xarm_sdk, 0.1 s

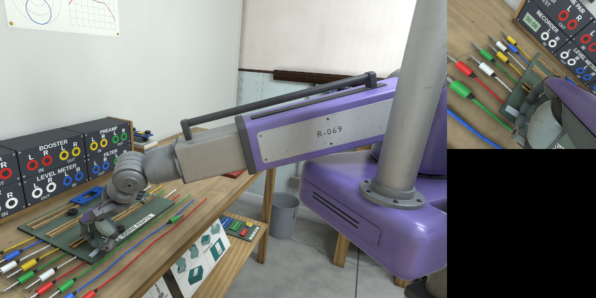R 303 599 19, -7 -6 -100, 73 68 -9, 0, tips 18 38 104, 20 55 103, 6 33 79, -8 29 71, -17 30 62. Base. Camera -312 568 466, 87 -37 -32, -38 -92 5
arm.set_servo_cartesian([303.0, 599.4, 18.6, -174.9, 0.0, 132.8])
arm.set_gripper_position(0)
arm.move_thumb(17.8, 37.7, 104.1)
arm.move_index(19.8, 55.5, 102.8)
arm.move_middle(6.3, 33.0, 78.5)
arm.move_ring(-8.5, 29.2, 71.5)
arm.move_little(-16.5, 30.0, 61.9)
base.move(0.0, 0.0, 0.0)

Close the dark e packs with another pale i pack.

arm.set_servo_cartesian([303.7, 599.6, 31.7, -174.9, 0.0, 132.9])
arm.move_thumb(18.4, 41.8, 101.3)
arm.move_index(20.3, 52.3, 100.8)
arm.move_middle(7.3, 32.0, 74.5)
arm.move_ring(-8.5, 28.2, 67.5)
arm.move_little(-16.5, 31.0, 60.0)
base.move(0.1, 0.1, 0.0)
